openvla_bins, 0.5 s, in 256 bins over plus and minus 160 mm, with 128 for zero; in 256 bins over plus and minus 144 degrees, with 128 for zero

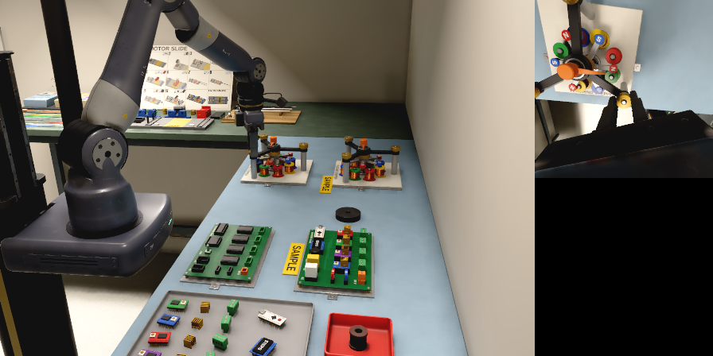R -40 -76 1414, 3 93 37, 21 35 -91, 24. Base. Camera 540, -3 -93 -37

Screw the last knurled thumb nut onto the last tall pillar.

128 128 128 130 181 149 0 128 128 128
